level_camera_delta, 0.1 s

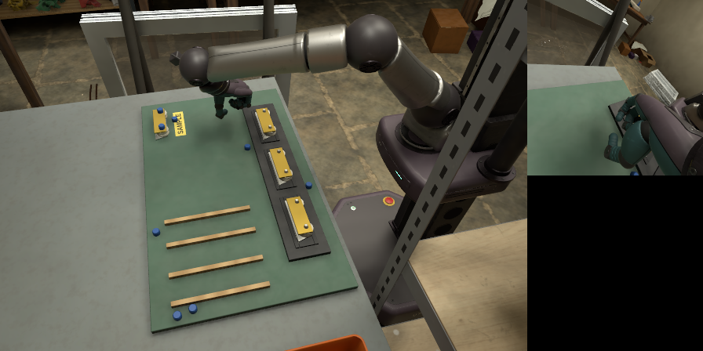R -83 679 828, -3 100 2, 63 0 78, 12, tips 17 28 106, 17 66 107, 6 43 75, -10 41 66, -21 39 60. Base. Camera 737, 1 75 66, 100 -1 0

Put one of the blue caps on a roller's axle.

R469501503499475499501t500500500i499500500m500501500r500499500l500500500
